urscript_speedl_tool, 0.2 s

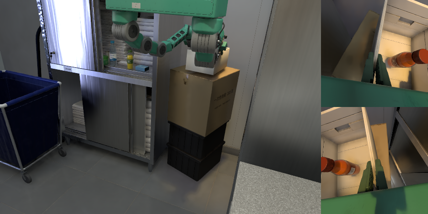R 512 404 1914, 36 73 58, 85 0 -53, 8. L 306 404 2040, 36 73 58, 85 0 -53, 8. Base. Camera 729, 2 43 90, 100 -4 0

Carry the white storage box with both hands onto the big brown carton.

speedl(in_tool([0.019, -0.005, 0.125, 0.00, 0.00, 0.00]), a=5) # right
rq_move(254) # right
speedl(in_tool([0.027, -0.007, 0.127, 0.00, 0.00, 0.00]), a=5) # left
rq_move(254) # left
set_base([0.000, 0.000, 0.00])
